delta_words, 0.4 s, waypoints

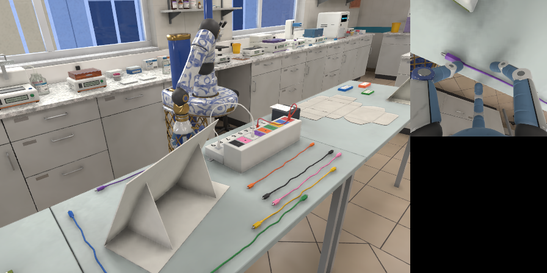R -119 571 1086, 0 100 0, -76 0 -65, 54, tips 0 -40 143, 28 16 147, -28 16 147. Base. Camera 593, -2 42 91, 100 4 0

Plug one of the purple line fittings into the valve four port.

R right 0 open 21t500494508i511506500m489506500 B500500500
